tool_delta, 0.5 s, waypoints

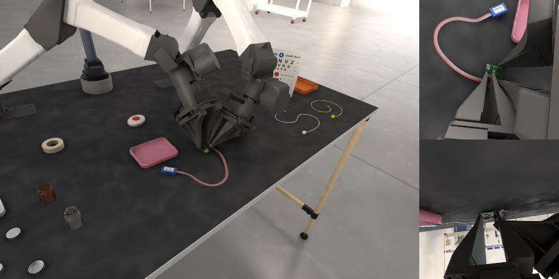R 12 403 538, 48 70 -53, 73 2 68, 24. L 40 390 529, -46 80 -39, -67 -3 74, 8. Camera 418, 5 59 81, 100 -8 0

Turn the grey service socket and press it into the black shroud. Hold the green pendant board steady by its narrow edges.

R500500500499500500497 L499500502500501500496
